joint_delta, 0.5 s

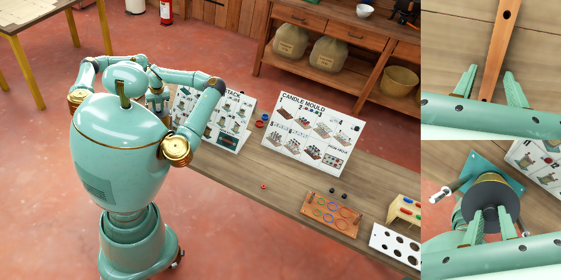R joints 121 3 -97 105 -101 96 25, 369 58 185, 0 0 -100, 72 -70 0, 25. L joints 94 44 -99 71 116 -90 50, 596 337 19, 1 1 -100, -6 -100 -1, 46. Torso joints 256. Base. Camera -584 -692 1290, 61 29 -74, 49 -87 7

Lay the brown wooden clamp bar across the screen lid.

R498500499501498498502475 L493498501496494508496460
